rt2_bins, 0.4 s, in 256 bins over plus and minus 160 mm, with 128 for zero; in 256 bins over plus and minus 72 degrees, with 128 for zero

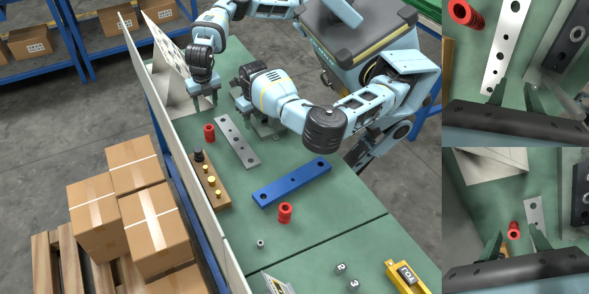R 584 -20 981, -1 0 -100, -99 -12 1, 56. L 446 88 948, 0 0 -100, -96 -28 0, 37. Base. Camera 744 922 1811, -14 -66 -74, -96 28 -7

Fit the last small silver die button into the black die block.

0 133 157 114 128 127 127 109 149 199 124 128 128 137 163 128 128 128
